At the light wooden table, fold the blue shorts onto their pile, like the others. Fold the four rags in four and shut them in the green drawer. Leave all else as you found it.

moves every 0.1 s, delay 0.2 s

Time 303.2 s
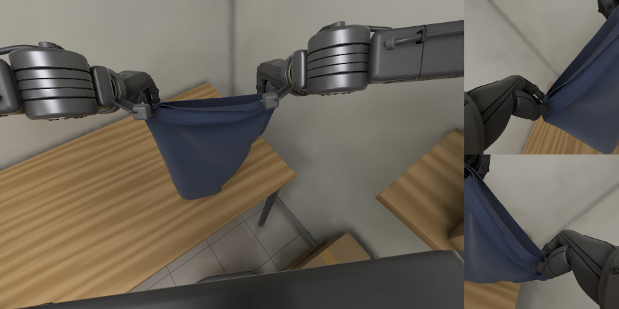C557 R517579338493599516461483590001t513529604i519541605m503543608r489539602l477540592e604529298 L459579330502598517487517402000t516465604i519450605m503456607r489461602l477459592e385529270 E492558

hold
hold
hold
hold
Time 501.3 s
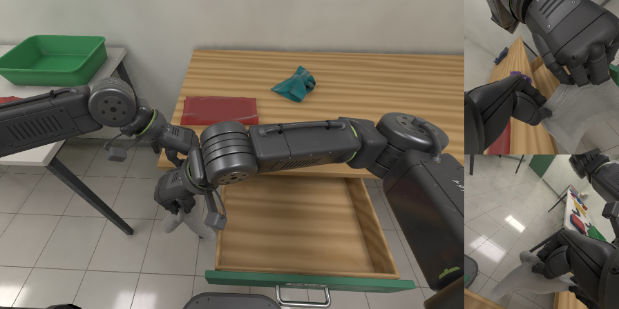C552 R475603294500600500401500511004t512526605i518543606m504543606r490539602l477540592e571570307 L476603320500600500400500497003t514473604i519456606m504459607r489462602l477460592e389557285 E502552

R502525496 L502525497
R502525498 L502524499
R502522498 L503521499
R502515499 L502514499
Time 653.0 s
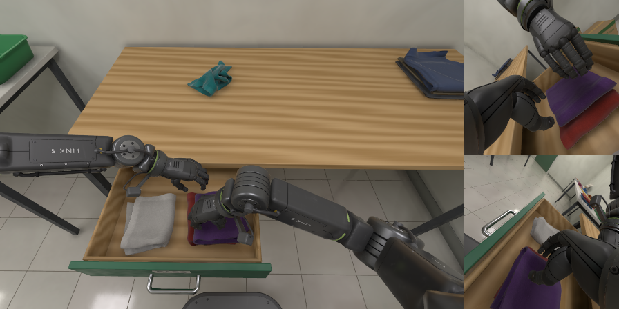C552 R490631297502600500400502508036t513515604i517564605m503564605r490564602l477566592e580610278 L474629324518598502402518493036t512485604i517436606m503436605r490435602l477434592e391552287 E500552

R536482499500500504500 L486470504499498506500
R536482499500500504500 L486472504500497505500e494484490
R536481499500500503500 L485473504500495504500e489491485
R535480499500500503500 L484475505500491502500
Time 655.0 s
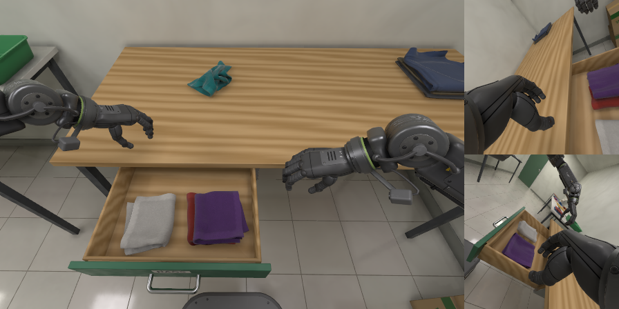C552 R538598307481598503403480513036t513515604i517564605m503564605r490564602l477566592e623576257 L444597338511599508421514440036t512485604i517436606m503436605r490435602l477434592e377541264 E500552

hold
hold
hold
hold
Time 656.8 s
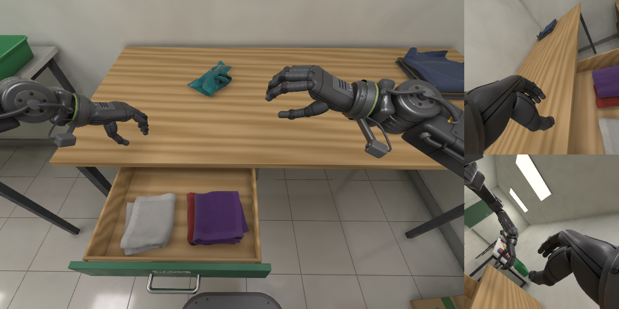C552 R522558333418548531451413507036t513515604i517564605m503564605r490564602l477566592e621570268 L442596340511599509424514437036t512485604i517436606m503436605r490435602l477434592e377542263 E500552

R528505575488538499500e494486516
R531522566483536490500e495485515
R532537553478530483500e495483514
R531546537475523478500e495483513
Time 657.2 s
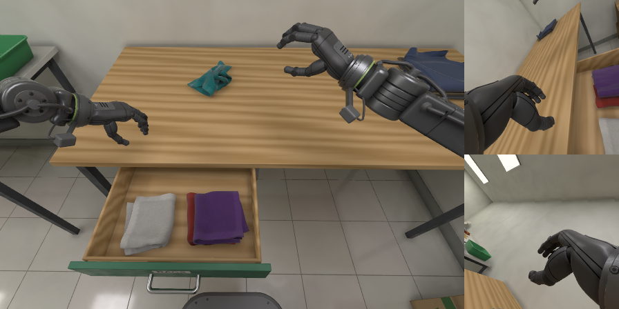C552 R532557360436550558465413536036t513515604i517564605m503564605r490564602l477566592e619565274 L442596340511599509424514437036t512485604i517436606m503436605r490435602l477434592e377542263 E500552

R529549522473516475500e496482511
R525548507473509474500e496483510
R520543495473502476500
R516536487475497479500
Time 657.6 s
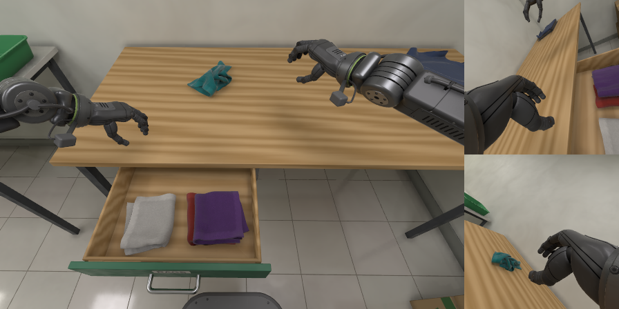C552 R543575371467581549456441568036t513515604i517564605m503564605r490564602l477566592e618559278 L442596339511599509424514437036t512485604i517436606m503436605r490435602l477434592e377542263 E500552

R512527483478494483500
R509520482482492487500e498488504
R507513484486493491500e497490505
R505507487490494494500e498490504
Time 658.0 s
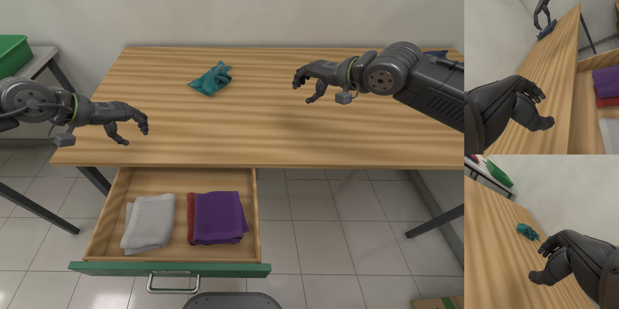C552 R548587365485596523442472577036t513515604i517564605m503564605r490564602l477566592e617554280 L442596339511599509424514437036t512485604i517436606m503436605r490435602l477434592e377542262 E500552

R502504492494497497500e497496504
R501501496
hold
hold
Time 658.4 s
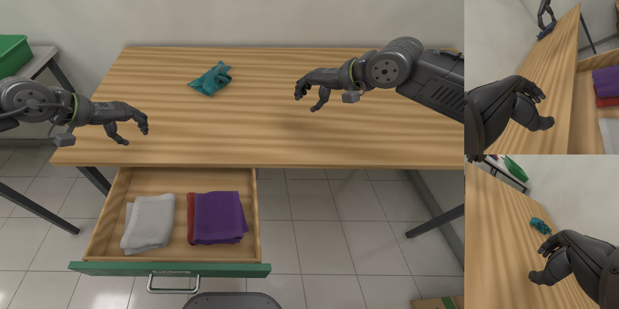C552 R549588362489598513437483576036t513515604i517564605m503564605r490564602l477566592e617552281 L442596339511599509424514437036t512485604i517436606m503436605r490435602l477434592e377542262 E500552

L501499499
L503497500501500499500
L508493502503502496500
L514488504506504493500
L520481506508506489500
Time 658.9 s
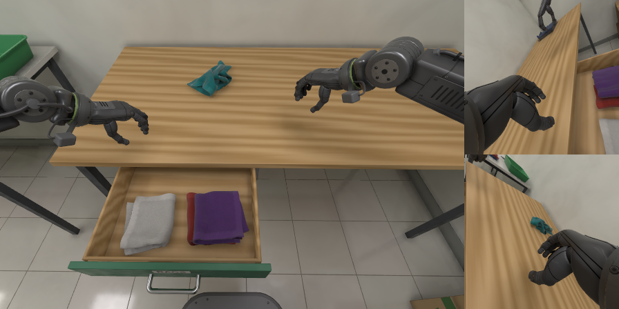C552 R549589362489598513437483576036t513515604i517564605m503564605r490564602l477566592e617552281 L443595340513599510423516438036t512485604i517436606m503436605r490435602l477434592e377542263 E500552

L525474510511507486500
L527468514514506483500e503500508
L527462520518503481500e504500510
L523457525520499480500e504501510
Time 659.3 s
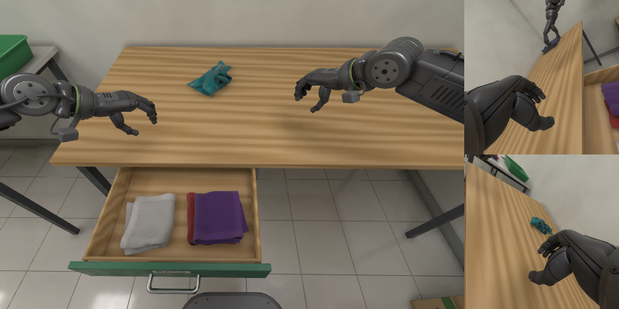C552 R549589362489598513437483576036t513515604i517564605m503564605r490564602l477566592e617552281 L452587344529594520423535447036t512485604i517436606m503436605r490435602l477434592e378542265 E500552

L517455531522494481500e505504512
L509456536521488483500e504506511
L500461539519482486500e505507511
L491469541514478491500e505507513
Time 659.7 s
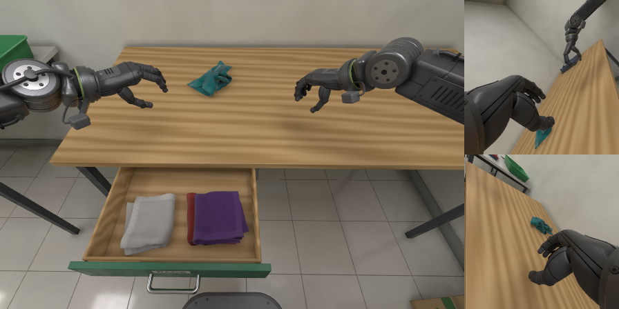C552 R549589362489598513437482576036t513515604i517564605m503564605r490564602l477566592e617552281 L459571355547577543436563456036t512485604i517436606m503436605r490435602l477434592e379543268 E500552

L483481539508475496500e505508512
L478495535501474501500e506509513
L477509527494476506500e506511513
L479521518487481510500e506510512
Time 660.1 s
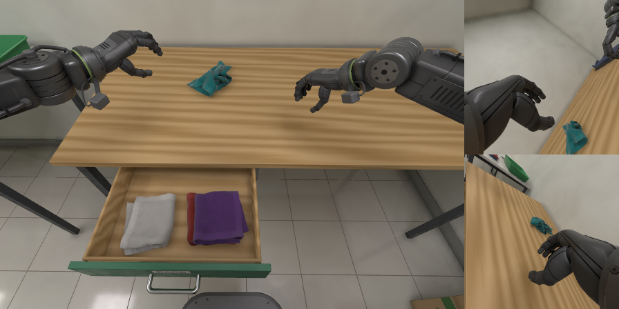C552 R549589362489598513437482576036t513515604i517564605m503564605r490564602l477566592e617552281 L454563370537568563454573449036t512485604i517436606m503436605r490435602l477434592e381545272 E500552

L485530508481487513500e506510512
L492536499477494513500e508509514
L501537491476500512500e509509515
L507535484476505510500e508508513
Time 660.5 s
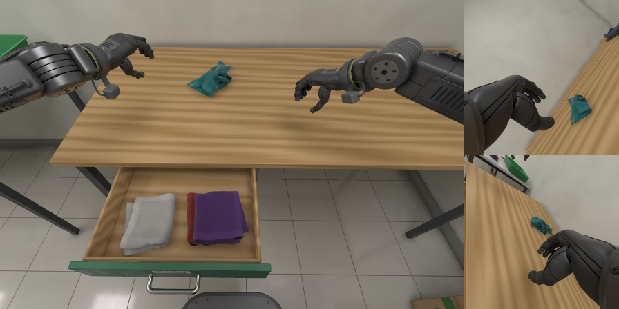C552 R549589361489598513437482576036t513515604i517564605m503564605r490564602l477566592e617552281 L448573374516583554457555428036t512485604i517436606m503436605r490435602l477434592e383548276 E500552

L511530480477509507500e508508512
L513524478480512505500e506506510
L513517479483512503500e506505509
L512512481487511502500e505504507
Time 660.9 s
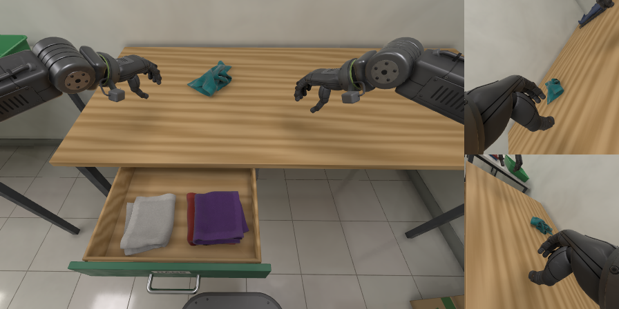C552 R549589361489598513437482576036t513515604i517564605m503564605r490564602l477566592e617552280 L450585368510596527446529421036t512485604i517436606m503436605r490435602l477434592e385551280 E500552

L509507486491508501500e505504507
L506503491495505500500
hold
hold
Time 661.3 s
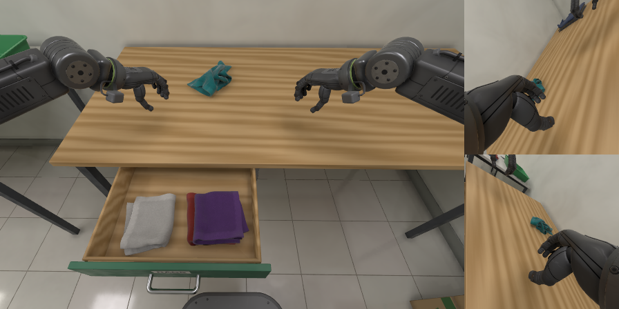C552 R549589361489598513437482576036t513515604i517564605m503564605r490564602l477566592e616552280 L454588362511598514437518424036t512485604i517436606m503436605r490435602l477434592e386552281 E500552

hold
hold
B504502500
B513506500
B525510500
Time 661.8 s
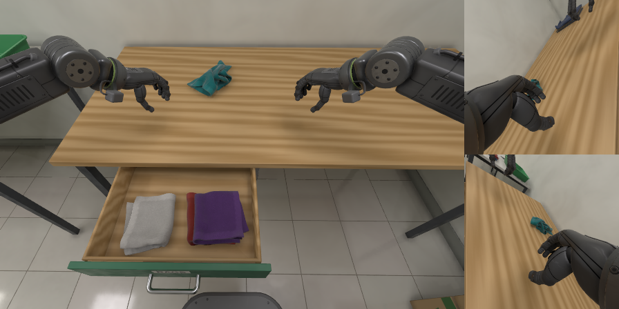C552 R549588361489598513437482576036t513515604i517564605m503564605r490564602l477566592e616552281 L454588362511598513437517425036t512485604i517436606m503436605r490435602l477434592e386552282 E500552

B535515500
B543518500
L498501501 B549521499
B553522499
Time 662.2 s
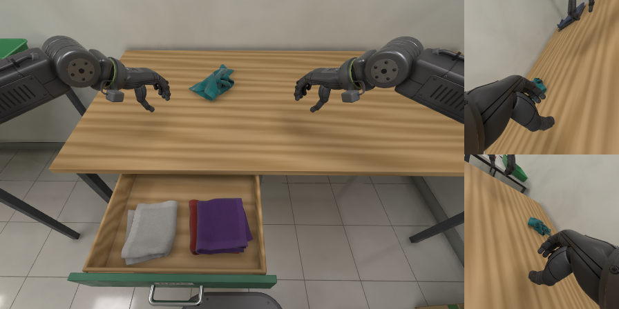C552 R549589362488598513437482576036t513515604i517564605m503564605r490564602l477566592e615552284 L454588362511599513437517425036t512485604i517436606m503436605r490435602l477434592e385552285 E500552

B555523500
B553523500
B549521500
B543518499
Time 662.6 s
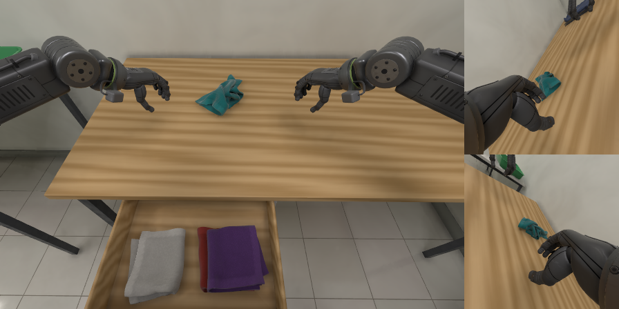C552 R549588362489598513437482576036t513515604i517564605m503564605r490564602l477566592e615552283 L454588362511598513437517425036t512485604i517436606m503436605r490435602l477434592e385552284 E500552

B535515500
B524511500
B513506500
hold
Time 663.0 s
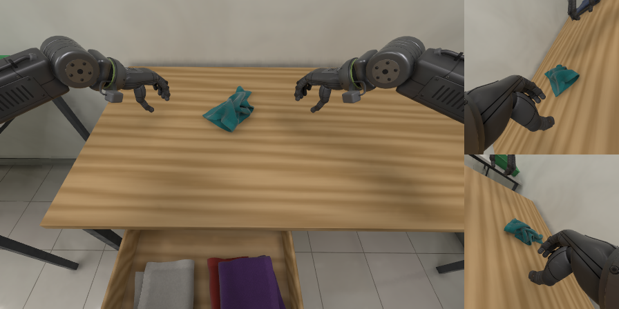C552 R549589361489598513437483576036t513515604i517564605m503564605r490564602l477566592e617552280 L454588361511599513437517425036t512485604i517436606m503436605r490435602l477434592e386552281 E500552

hold
hold
hold
hold
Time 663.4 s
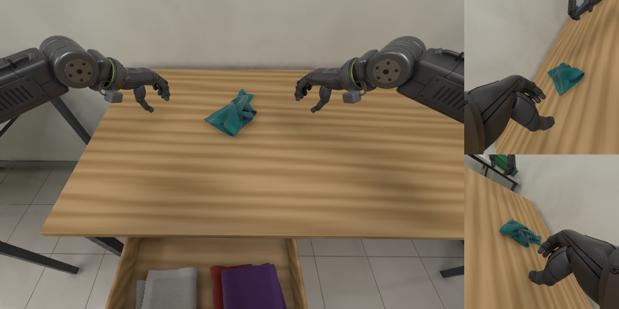C552 R549588361489598514437482576036t513515604i517564605m503564605r490564602l477566592e617552281 L454588362511598514437518425036t512485604i517436606m503436605r490435602l477434592e386552281 E500552

hold
hold
hold
hold
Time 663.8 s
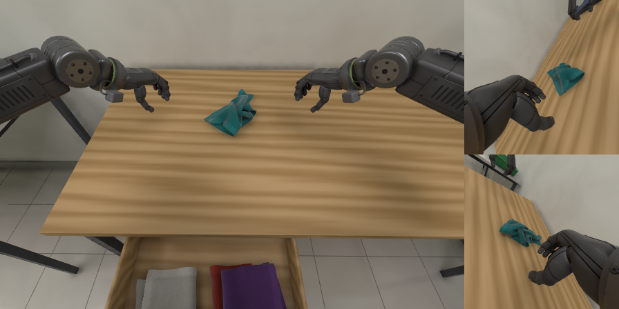C552 R549588361489598513437483576036t513515604i517564605m503564605r490564602l477566592e617552280 L454588362511598513437517425036t512485604i517436606m503436605r490435602l477434592e386552281 E500552

hold
L506501504499497501500
L512503509497493501500
L519506514496490502500
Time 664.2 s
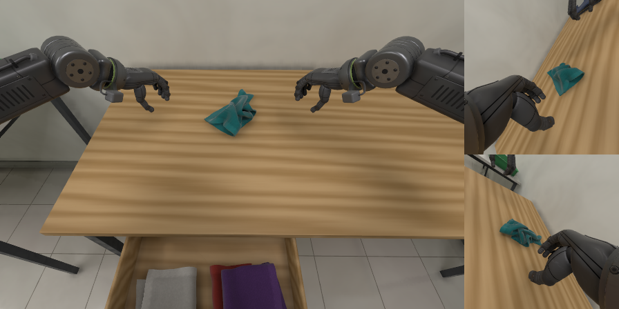C552 R549588361489598513437482576036t513515604i517564605m503564605r490564602l477566592e617552281 L454588362511598513437517424036t512485604i517436606m503436605r490435602l477434592e387552282 E500552

L522509518495487503500
L526512521495485504500
L528514523494484504500
L531516524494483504500
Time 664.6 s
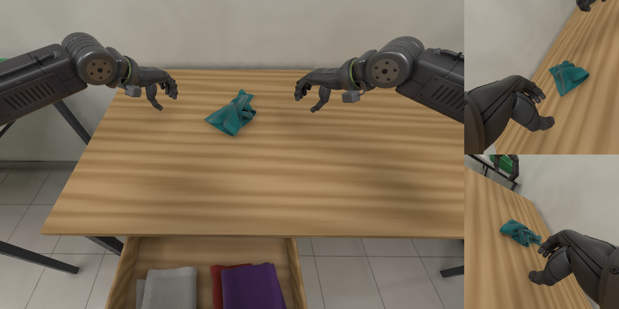C552 R549588361489598513437483576036t513515604i517564605m503564605r490564602l477566592e616552281 L460591367507599509446511416036t512485604i517436606m503436605r490435602l477434592e394552291 E500552

L532517525494482504500
L532519524494482503500
L531520523494483502500
L529522522494485502500e550505524
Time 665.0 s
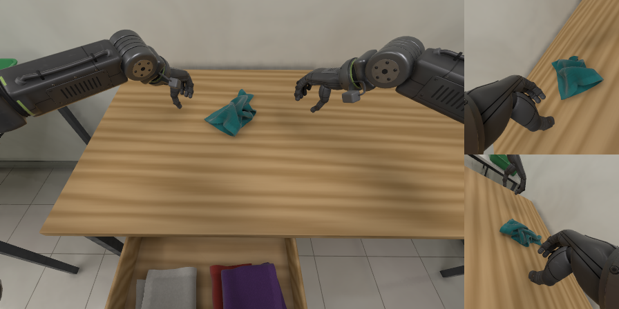C552 R549588361489598513437483576036t513515604i517564605m503564605r490564602l477566592e616552280 L471597376501600501464502407036t512485604i517436606m503436605r490435602l477434592e409552302 E500552

L526522520495486502500e547505519
L523520517496488502500
L519517513497490501500
L512509508
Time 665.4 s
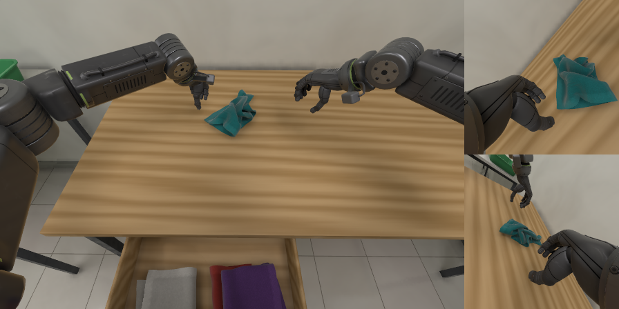C552 R549589361489598513437482576036t513515604i517564605m503564605r490564602l477566592e616552280 L481605383499600494482493402036t512485604i517436606m503436605r490435602l477434592e425555309 E500552

L505504503500497500500
hold
hold
hold
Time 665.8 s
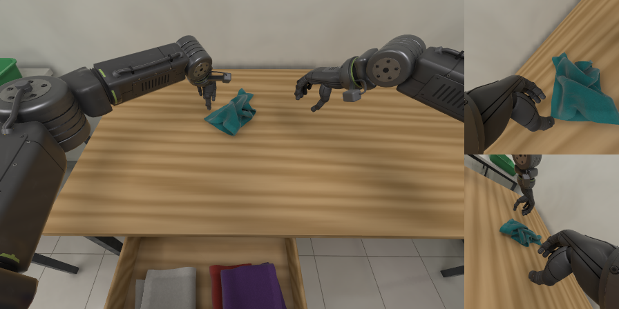C552 R549588361489598513437482576036t513515604i517564605m503564605r490564602l477566592e616552280 L485608386499600491489491401036t512485604i517436606m503436605r490435602l477434592e431555311 E500552

hold
hold
L498500499
L497500499
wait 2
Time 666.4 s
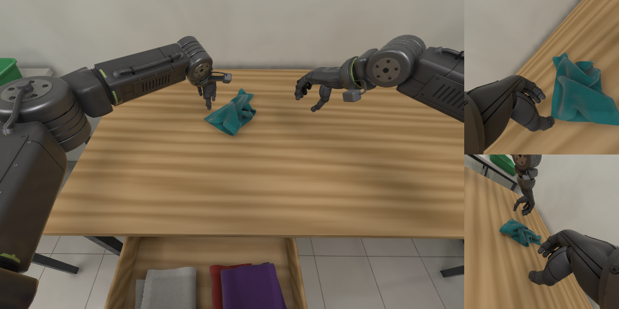C552 R549588361489598513437482576036t513515604i517564605m503564605r490564602l477566592e616552280 L485608386499600492489492401036t512485604i517436606m503436605r490435602l477434592e431555311 E500552

hold
L500500497501498500500t500502500i500498500m500498500r500498500l500498500
L501502496502496500500
L501506495503493500500r500499500
L501509495503491500500
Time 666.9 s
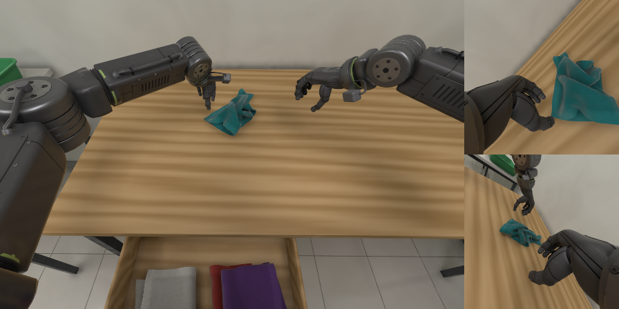C552 R549588361489598513437482576036t513515604i517564605m503564605r490564602l477566592e616552280 L485608386499600492490492401038t512486604i517436606m503435605r490435602l477433592e430555311 E500552

L502512495503490500500
L502515496503489500500
L502518496504489500500
L502520497504489500500
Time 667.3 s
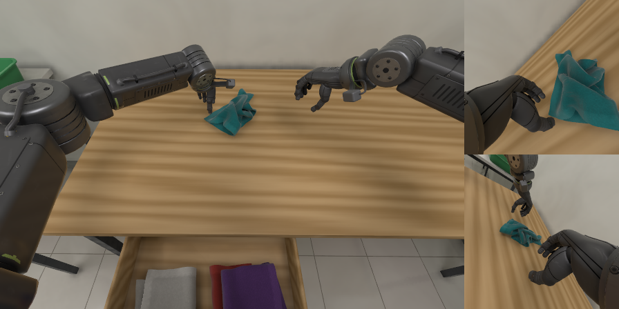C552 R549588361489598513437482576036t513515604i517564605m503564605r490564602l477566592e616552280 L485611385500600496501496400040t512487604i517435605m503434605r489434602l477432592e431557311 E500552

L502521498503492500500
L502521499
L501520500
L500518500e508508500
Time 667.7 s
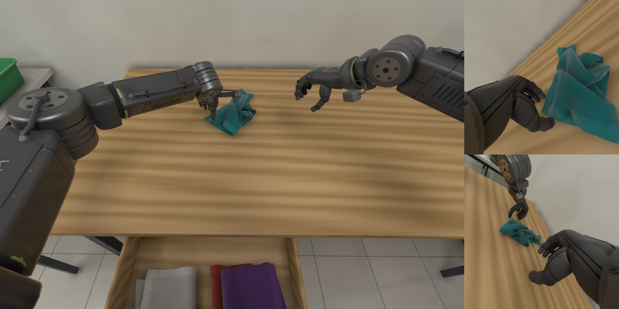C552 R549588361489598513437482576036t513515604i517564605m503564605r490564602l477566592e616552280 L486619385500600499513500401040t512487604i517435605m503434605r490434602l477432592e433561311 E500552

L500512500
hold
hold
hold
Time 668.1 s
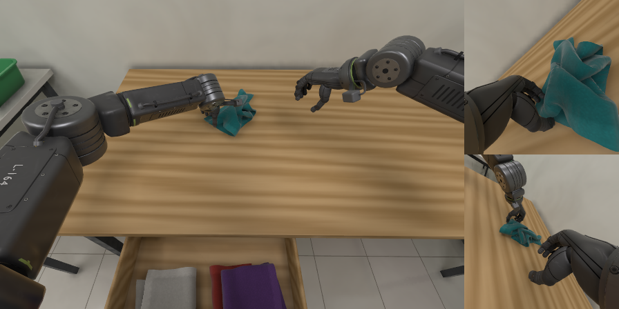C552 R549588361489598513437482576036t513515604i517564605m503564605r490564602l477566592e616552280 L487625385500600500513500401040t512487604i517435605m503434605r490434602l477432592e435564311 E500552

hold
Lt500495500i500505500m500504500r500505500l500504500
L499500499
Li500505500m500504500r500505500l500504500
Lt500496500i500506500m500504500r500506500l500504500
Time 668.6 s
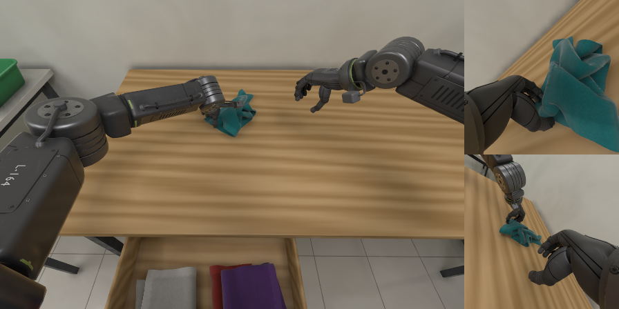C552 R549589361489598513437482576036t513515604i517564605m503564605r490564602l477566592e616552280 L487625385500600500513500401034t512484604i517438606m503437605r490438602l477435592e435564311 E500552

Li500506500m500504500l500504500
Lt500497500i500506499m500504500r500506500l500505500
Lt500497500i500506499m500504500r500506500l500505500
Lt500496500i500505500m500504500r500506500l500505500
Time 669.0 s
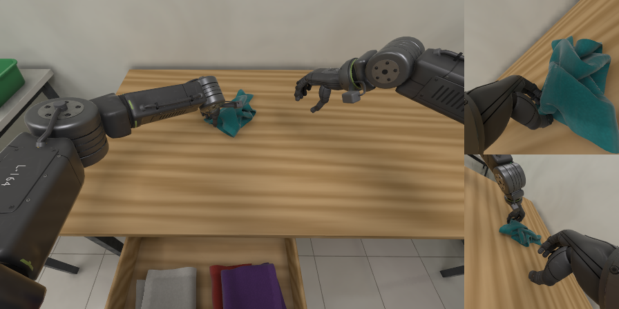C552 R549589361489598513437482576036t513515604i517564605m503564605r490564602l477566592e616552280 L487626385500600500513500401025t512481604i517445605m503442605r490444602l477440592e435564311 E500552

Lt500496500m500504500r500506500l500505500
Lt500496500i500504500m500504500r500506500l500506500
Lt500496500i500505500m500505500r500506500l500506500
Lt500495500i500505500m500505500r500506500l501506500
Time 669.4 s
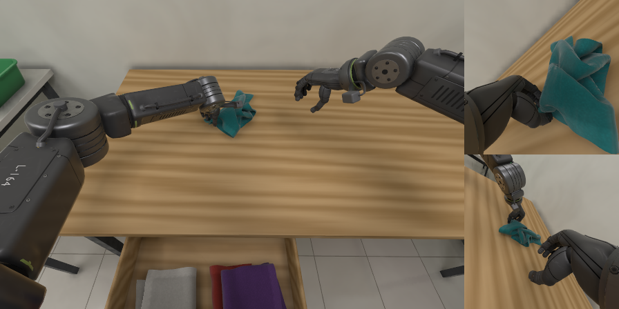C552 R549589361489598513437482576036t513515604i517564605m503564605r490564602l477566592e616552280 L487626385500600500513500401017t513477604i517449605m503446605r489451603l476446592e435564311 E500552

Lt500495500i500506500m500505500r500506500l501506500
Lt500494500i500507500m500505500r500506499l500506500
Lt500493500i500508499m500506500r500505499l500506500
Lt500491499i500508498m500506500l500506500
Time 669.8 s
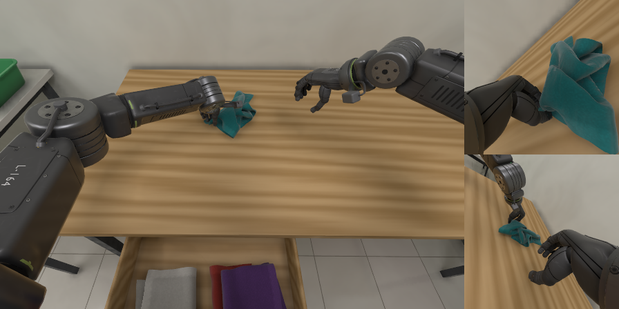C552 R549589361489598513437482576036t513515604i517564605m503564605r490564602l477566592e616552280 L487626385500600500513500401011t512475605i518453607m503451606r489458603l477454592e435564311 E500552

Lt500496499i500504499m500506499r500502500
Lm500507499
Lm500507499
Lt500490498i499505498m500502499
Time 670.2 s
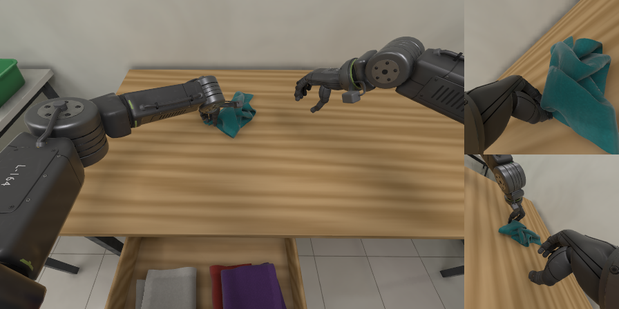C552 R549589361489598513437482576036t513515604i517564605m503564605r490564602l477566592e616552280 L487626385500600500513500401008t512476606i518455606m503456606r489462602l477460592e435564311 E500552

Lt502476492i498513495m501504496
Lt504462482i497520490m501508494
Lt507454473i497527486m502512493
hold
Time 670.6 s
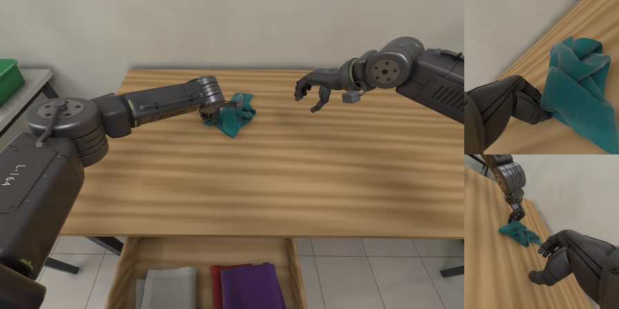C552 R549589361489598513437482576036t513515604i517564605m503564605r490564602l477566592e616552280 L487626385500600500513500401005t512474605i517455606m503457605r489462602l477460592e435564311 E500552

L499497498501500500500m503511494
L498492497502501500500t507456473i496527485m503512494
L498486496502502500500
L498481494503503500500m502513493
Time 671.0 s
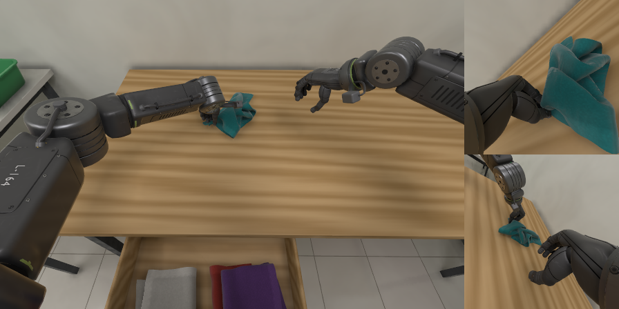C552 R549589361489598513437482576036t513515604i517564605m503564605r490564602l477566592e616552280 L487625385500600501513501401003t513472605i518456606m502457606r489462602l477460592e434564311 E500552

L498478493503504500500t506456473m501513492
L497476493503504500500
L497475493503504500500
L497476493503504500500
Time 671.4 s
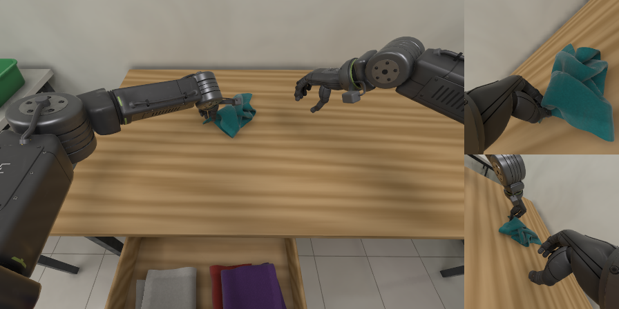C552 R549589361488598513437482576036t513515604i517564605m503564605r490564602l477566592e616552280 L486618383500600504509504400003t513472605i518455606m503457606r489462602l477460592e430560310 E500552

L497478493503504500500e489488498
L498481494503504500500e492488499
L498486496
hold
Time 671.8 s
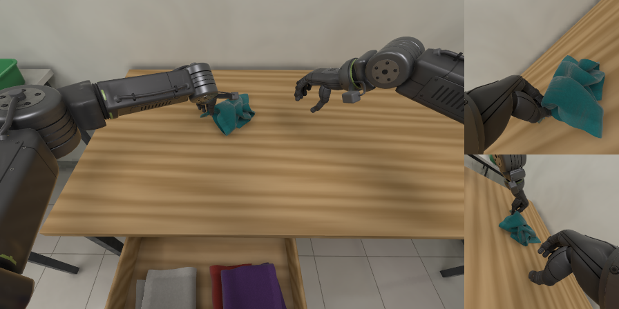C552 R549589361489598513437482576036t513515604i517564605m503564605r490564602l477566592e616552280 L485610381500600508504508400003t513471605i518455606m503457606r489462602l477460592e425556309 E500552

hold
hold
hold
L500499498
